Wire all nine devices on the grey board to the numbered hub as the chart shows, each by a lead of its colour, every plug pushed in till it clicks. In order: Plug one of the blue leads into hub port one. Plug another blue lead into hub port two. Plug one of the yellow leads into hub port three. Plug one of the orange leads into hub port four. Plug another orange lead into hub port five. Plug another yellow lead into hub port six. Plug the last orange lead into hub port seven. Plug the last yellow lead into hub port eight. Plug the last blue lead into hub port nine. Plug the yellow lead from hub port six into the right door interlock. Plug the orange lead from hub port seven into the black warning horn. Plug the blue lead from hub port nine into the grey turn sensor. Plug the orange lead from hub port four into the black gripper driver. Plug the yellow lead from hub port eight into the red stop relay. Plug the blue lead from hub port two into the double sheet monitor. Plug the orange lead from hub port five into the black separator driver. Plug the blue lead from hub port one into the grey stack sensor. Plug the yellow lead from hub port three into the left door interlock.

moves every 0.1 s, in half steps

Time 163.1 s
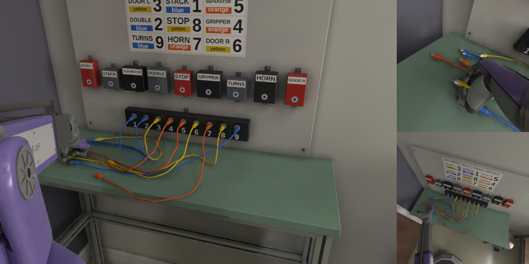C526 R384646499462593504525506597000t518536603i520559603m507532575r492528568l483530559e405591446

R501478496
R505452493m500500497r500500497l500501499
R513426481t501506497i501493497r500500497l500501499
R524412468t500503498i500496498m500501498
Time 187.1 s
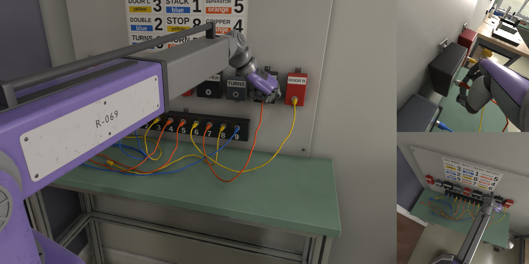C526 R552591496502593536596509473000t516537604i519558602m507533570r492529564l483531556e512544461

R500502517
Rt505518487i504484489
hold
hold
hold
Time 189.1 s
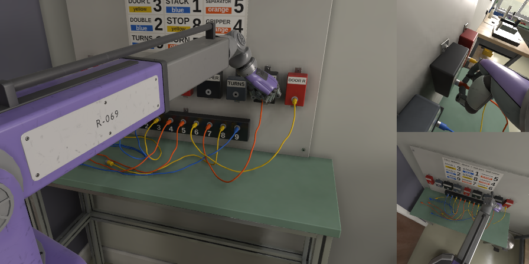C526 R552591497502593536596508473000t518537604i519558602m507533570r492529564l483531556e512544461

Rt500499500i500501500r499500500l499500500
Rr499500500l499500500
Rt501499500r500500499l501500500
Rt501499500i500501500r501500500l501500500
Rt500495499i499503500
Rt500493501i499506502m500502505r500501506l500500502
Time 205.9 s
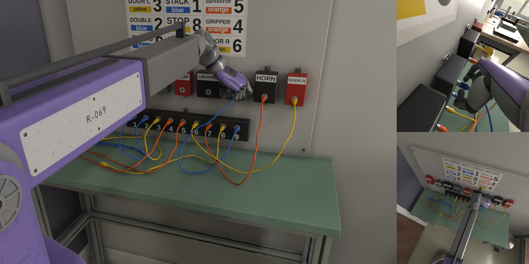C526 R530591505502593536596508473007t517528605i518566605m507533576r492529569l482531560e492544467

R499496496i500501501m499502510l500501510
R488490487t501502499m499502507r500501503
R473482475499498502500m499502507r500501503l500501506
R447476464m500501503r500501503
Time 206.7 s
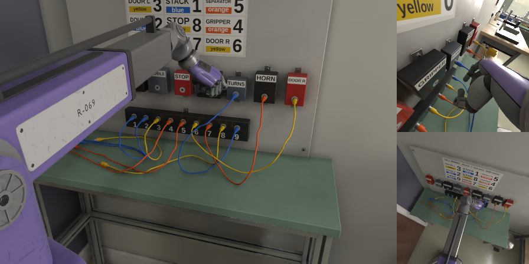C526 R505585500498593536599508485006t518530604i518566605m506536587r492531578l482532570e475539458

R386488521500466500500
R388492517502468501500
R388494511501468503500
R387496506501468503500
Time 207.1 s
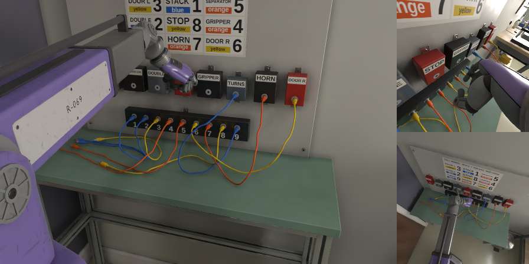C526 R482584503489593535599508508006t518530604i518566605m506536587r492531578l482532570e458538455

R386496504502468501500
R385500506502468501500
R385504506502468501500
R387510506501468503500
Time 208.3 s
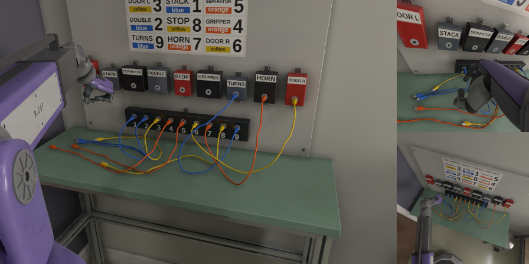C526 R411597510470593522572507569006t518530604i518566605m506536587r492531578l482532570e415548452

R399546515501468503500
R401550516502468501500
R404556514502468501500
R405562515502468501500
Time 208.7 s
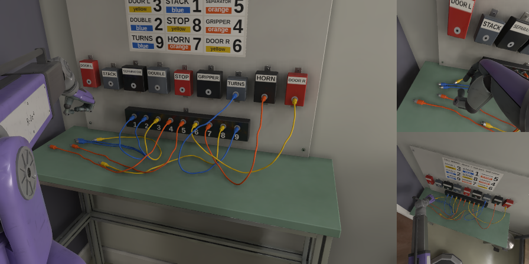C526 R390609513466593515554507584006t518530604i518566605m506536587r492531578l482532570e403558455

R408566514501468503500
R416574515501468503500
R423578513502470501500
R442578509500476500500
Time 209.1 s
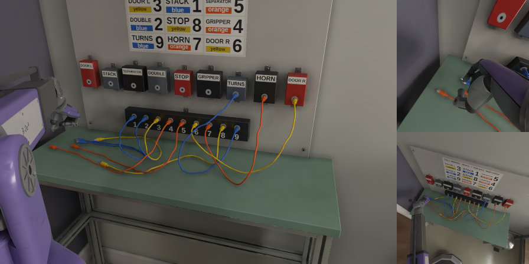C526 R373624516463593508535506594006t518530604i518566605m506536587r492531578l482532570e393571460

R460574505500486500500
R480560503501494503500
R491544501501498503500
R498524499
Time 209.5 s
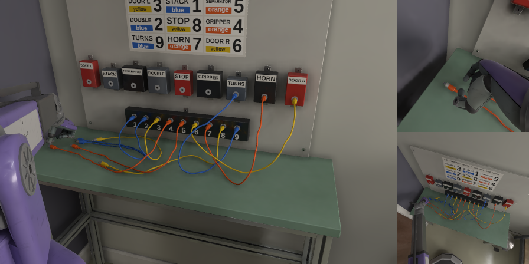C526 R368636517462592506530506595006t518530604i518566605m506536587r492531578l482532570e390583462

hold
R503498499
hold
hold
hold
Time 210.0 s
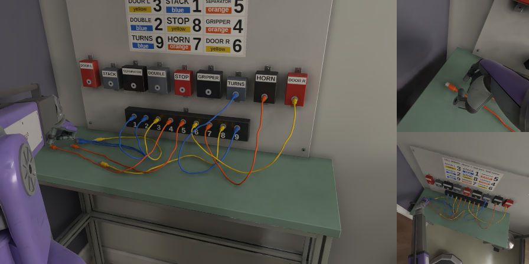C526 R368636517462592506530506595006t518530604i518566605m506536587r492531578l482532570e390584463

R496502501495506490500
R489508502490512481500
R484512503489514477500
R484514503489514477500
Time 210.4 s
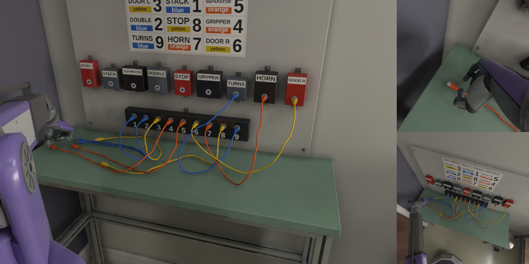C526 R367639517474597502539508592006t518530604i518566605m506536587r492531578l482532570e382583465

R484516503492512482500
R484520503496508488500
R489522502
R494518500
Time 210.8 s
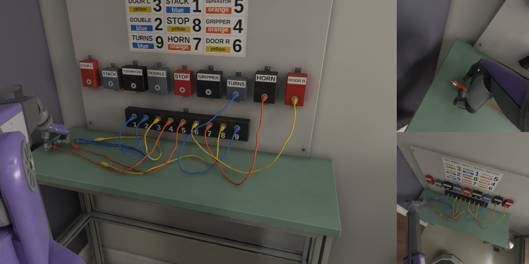C526 R364643518481598501544508590006t518530604i518566605m506536587r492531578l482532570e374586468

R498508499
R501502498
R501498498
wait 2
Rt499503500i500496500
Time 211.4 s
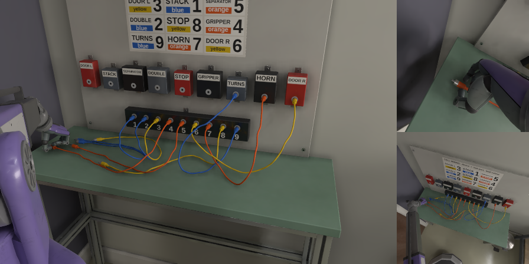C526 R364644518481598501544508590006t518530604i518566605m506536587r492531578l482532570e374587468

Rt499505500i500495499
Ri501495499
Ri501495499
Ri501495499
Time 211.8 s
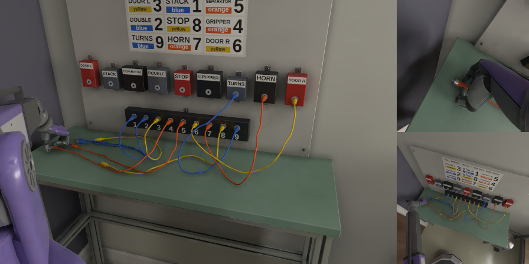C526 R364644518481598501544508590000t517534604i519560604m506536587r492531578l482532570e374587468

Rt500501500i500495499
Rt501499499i500499499
Rt501502497i500498498m500500498r500499498l501500498
Rt501504497i501497498m500498496r500499496l501499496
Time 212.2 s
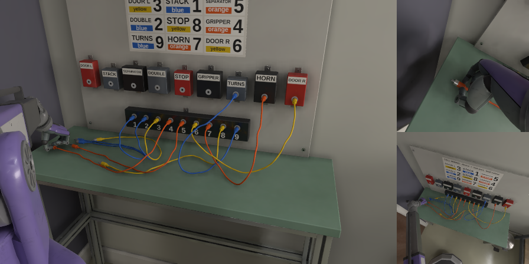C526 R364644518481598501544508590000t518534603i519558603m506536586r492531577l482532569e374587468

Rm500498496l502499496
Rt500504498i501495498m500498496r500499496l502499496
Rt500504498m500498496r500499496l502500496
Rm500499496r500499496l501499496
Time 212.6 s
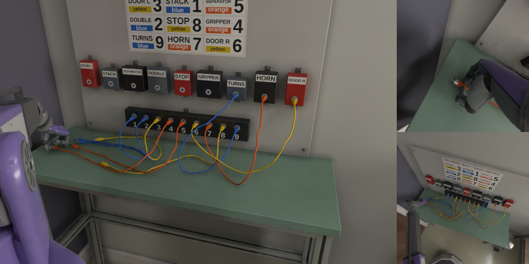C526 R364644518481598501544508590000t518536604i519558603m506533581r492530573l484531564e374587468

Rm501499496r500499496l501499496
Rm501499496r500499496l500499496
R500496500m500499496r500499496
R501486509501504503500m500499496r500499496
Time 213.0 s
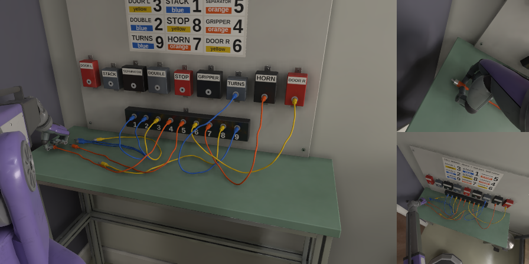C526 R364644518481598501544508590000t518536605i519558604m507532576r492528568l483530559e374587468

R501476522504508506500m500499496r500500496l500501499
R500474540509514512500
R499482555513520517500m500500497r500500497l501501499
R499496555514522520500
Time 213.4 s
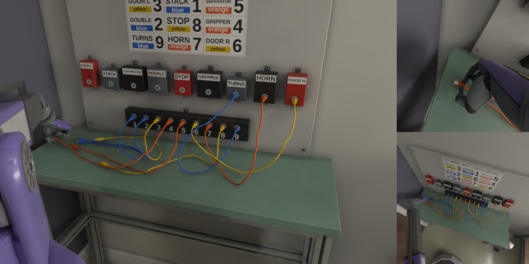C526 R363640528472596510553507585000t518536605i519558604m507532572r492528566l483531557e374585473

R501510545513520517500t500504496m500501498r499500497
R501518526510514512500
R501520509
R503512499
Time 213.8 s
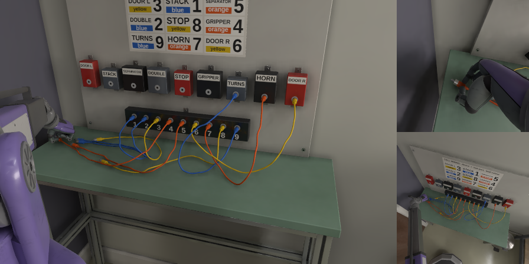C526 R363644533467593517559506580000t518536604i519558604m507532570r492528565l483531557e375590477

hold
hold
hold
hold
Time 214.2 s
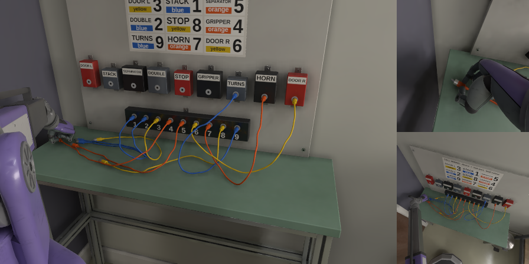C526 R363644533467593517559506580000t518536604i519558604m507532570r492528565l483531557e375591477

hold
hold
hold
Rt499502498i500497499r500500499l500500501
Rt500501500i500499500r500500499l500500501
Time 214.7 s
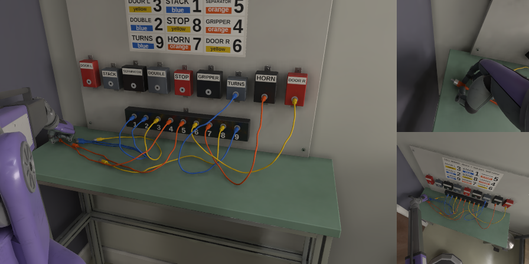C526 R363644533467593517559506580000t518536605i519558604m507532570r492528565l483531557e375591477

Rt500499500i500501500r499500500l501500500
R501500498r499500500l501500500
Rt500498500i500501500r500500499
Ri500502500r500500499
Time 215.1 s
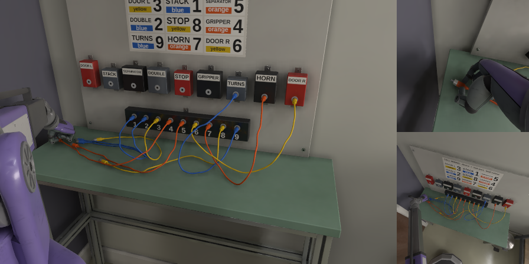C526 R363644533467593517559506580000t518534605i519559604m507532570r492528565l483531556e375591477

Rt500495500i500505501
Rt500493499i499508501m500501507r500501504l500501504
Rt500496499i499506501m500502509r500501506l500500505
Ri499502501m499502509l499501510
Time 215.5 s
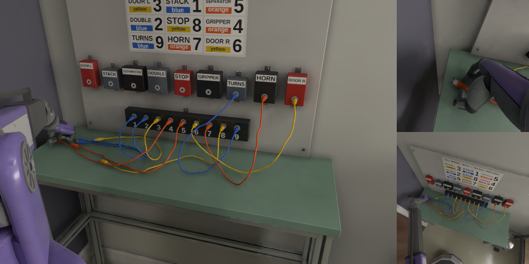C526 R363644533467593517559506580007t518528604i518566605m507534577r492529570l483531560e375591477

R501498498t499501500m499503508r499502506l500500505
R501506498m499502507r499502505l500500506
R501510498m500501503r500502504l500500505
R501508498m500501503r500501503
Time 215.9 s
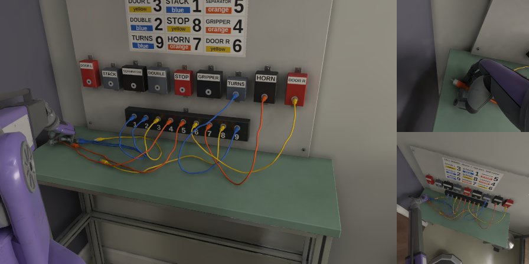C526 R363645533467593518559506581006t517529604i518565604m506536584r491531576l482531568e375592477

Rm500501502r500500502
Ri499501501l500501502
Rr500500501
Ri499502502m500500501
R501502498l500501501
R499496497i499502502
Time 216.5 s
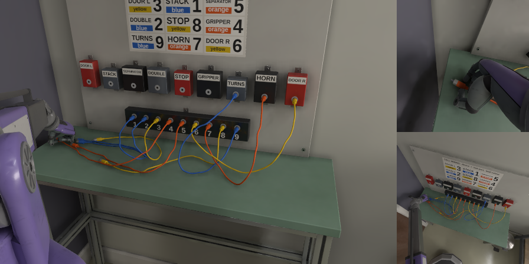C526 R363645533467593518559506581006t517529604i518565604m506536587r491531578l482532570e375592477

R499494497499502502500
R496492499499506502500i499502502
R497494497499508502500
R499500496500508500500i499500500
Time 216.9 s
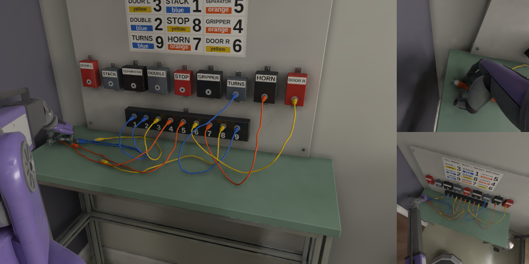C526 R362644533467593519562506578007t517529604i517567606m506536587r491531578l481532570e373591477

R501502496500504500500i500499499
hold
Ri500499499
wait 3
R501500498
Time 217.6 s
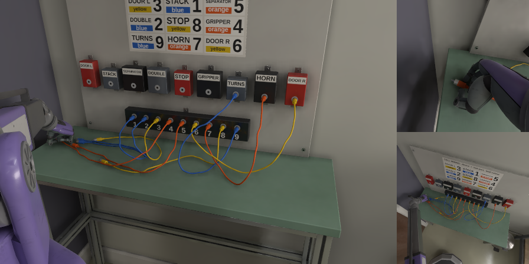C526 R362645533467593519563506577006t517529604i518566605m506536587r491531578l481532570e373591477

R501504498
R501508498e496512501
hold
Ri499501502
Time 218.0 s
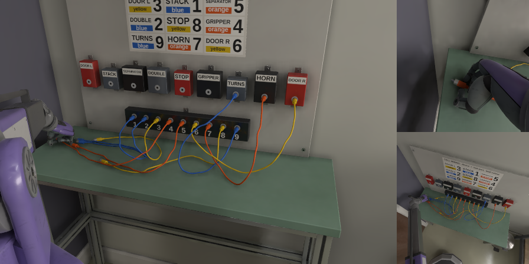C526 R363645533467593519563506577006t517529604i518564603m506536587r491531578l481532570e373592477

Ri499502503
hold
Ri499502503
hold
Rt500503500i500499502
Rt500505500i500496501
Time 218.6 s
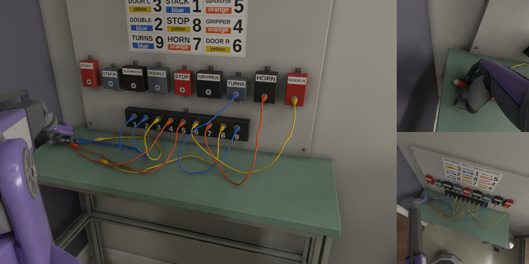C526 R363645533468593519563506577005t517530604i518564604m506536587r491531578l481532570e373592477

hold
Rt500504500i500496500
Ri500496500
Rt500499499i500499500
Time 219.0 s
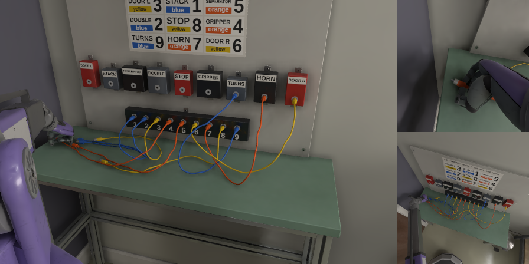C526 R362645533467593519563506577000t517534604i519560603m506536587r491531578l481532570e373592477

Rt501503497i501496498m500499497r500499497l501500498
Rt501507496i501493496m500498496r500499496l502499496
Rt501509496i501492496m500498496r500499496
Rt501509496i502491496m500498496r500499496l502500496
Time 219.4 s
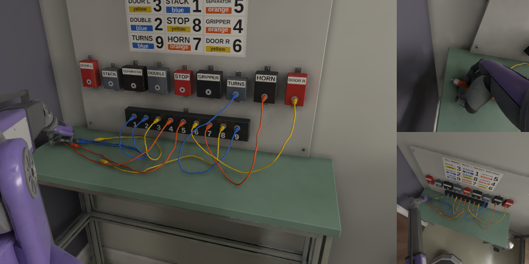C526 R362646533467593519563506577000t518535603i519559602m506535583r492531575l483531567e373593477

Rm500498496r500499496l502500496
Rm500499496r500499496
Rt500508496m500499496r500499496l501499496
R501500498m500499496r500499496l500499496
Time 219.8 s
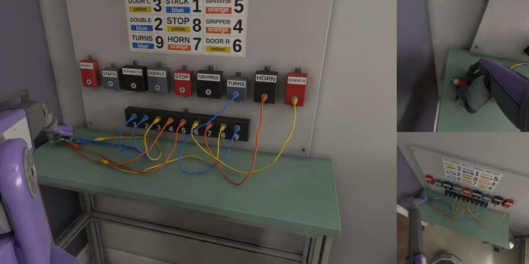C526 R362646533467593519563506577000t518536603i520559603m506533579r492529572l484531562e373593477

R502482494m501499496r500499496
R507460487i500490495m501499496r500499496l500500497
R517440466502506501500t501505497i500493497m500499496r500499496
R528430440500514500500t500502498i500495498m500500496r500500496l500501498
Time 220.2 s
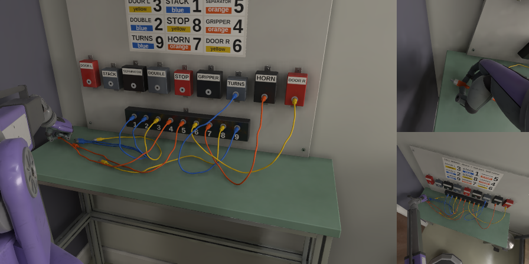C526 R364639530467592520564506576000t518536604i519559604m507532574r492528567l483530558e374587473

R537436420500520500500
R543446409499522502500t500504497i501493496m500501498r500500497
R551452410497522501500t500505496r500501497
R561452413498524499500t501506496i502491495
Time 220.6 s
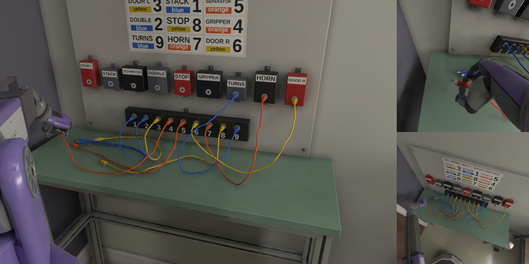C526 R373628512470592524575507566000t518536604i519559604m507532570r492528564l483531556e379576456

R570448423498524499500t501507495i502490494m500500499
R576446431498522499500t501508495
R582446438498522499500i502490494
R587444446498524499500
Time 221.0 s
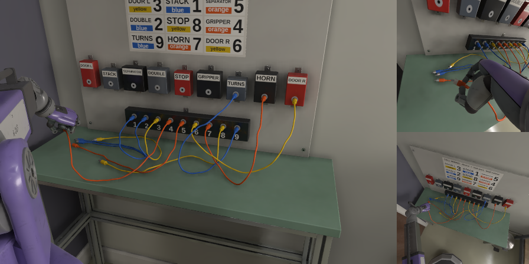C526 R388617498474592528584507553000t518536604i519559603m507532570r492529564l483531556e388567443

R591442454498524499500t500508495
R591444458498524499500
R597448467498522499500
R601450472498522499500
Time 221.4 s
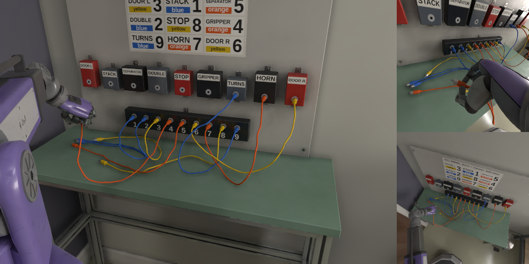C526 R407606490479593531592508539000t518536604i519559603m507532570r492529564l483531556e400557436

R605454478498524499500
R608460483500524500500
R609466492500524500500
R611468497498524499500
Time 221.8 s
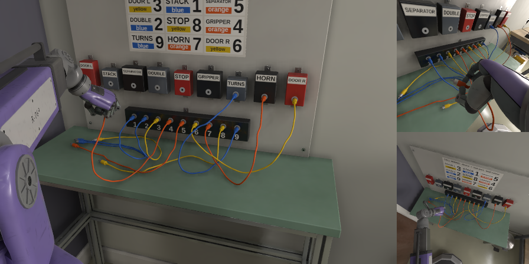C526 R428598486483593534597509523000t518536604i519559603m507532570r492529564l483531556e415550435

R612472502498524499500
R612478506498522499500
R613482511500522500500
R614484515501524498500
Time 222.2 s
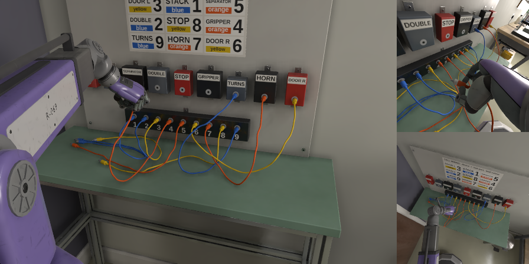C526 R452593488488593535599510507000t518536604i519559603m507532570r492529564l483531556e431546440

R610486518501524498500
R609488522498524499500
R610492525498522499500
R609494528501522498500t501507496i502491495
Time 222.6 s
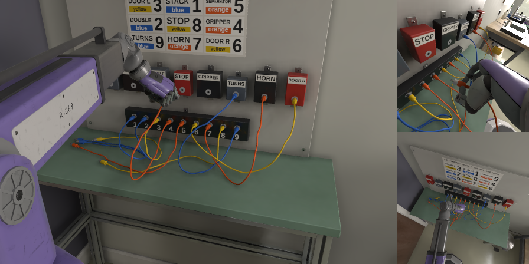C526 R475591493494593535599510491000t518536604i519559603m507532570r492529564l483531556e448544449

R607494534501522498500i502490494
R604496537500522500500t501508495
R591498537500518500500
R577500534501510498500t500508495
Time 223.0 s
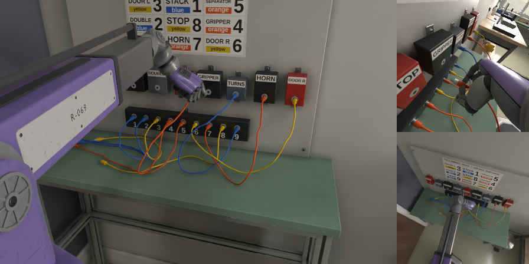C526 R496591500499594535597510476000t518536604i519559603m507532570r492529564l483531556e464543461

R556502528501504498500
R539502520
R520500509t501507496i502491495
R508498501t500503498i501494497
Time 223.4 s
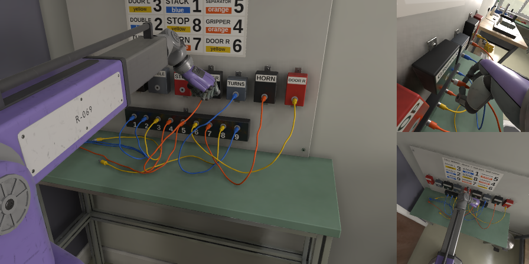C526 R505592505500594535596509474000t518536604i519559604m507532570r492529564l483531556e471544467

Rt500502498i501495497
hold
Ri501495497
Rl501500501
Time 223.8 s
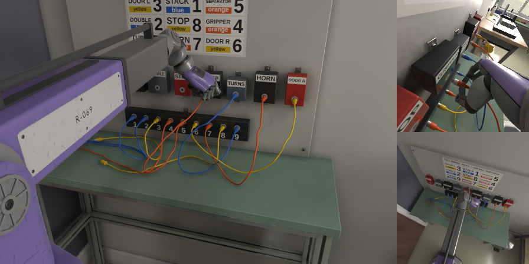C526 R505592505500593536596509474000t518536604i519559604m507532570r492529564l483531556e471544467

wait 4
R499496496
hold
R501496496
hold
hold
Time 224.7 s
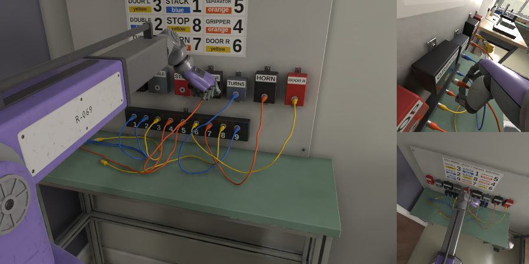C526 R505592505500593536596509474000t518536604i519559604m507532570r492529564l483531556e471544466

hold
R504496501t500503498i501494497m500500501
R504496506t500505497i502492496
R506496508
R506496508
